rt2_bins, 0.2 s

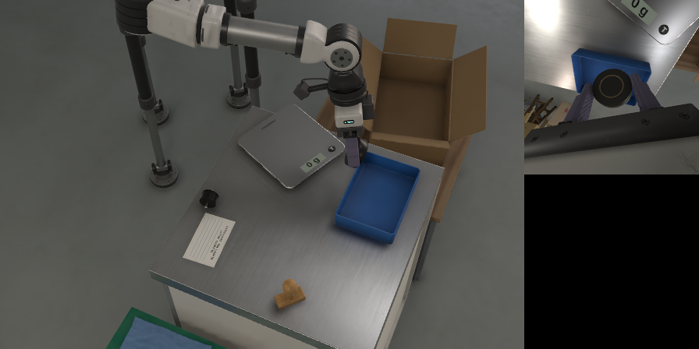R 806 224 848, 26 7 -96, -93 30 -23, 57. Camera 1574 -100 1885, -58 11 -80, 23 97 -4

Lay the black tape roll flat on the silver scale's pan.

0 114 119 131 102 129 142 132
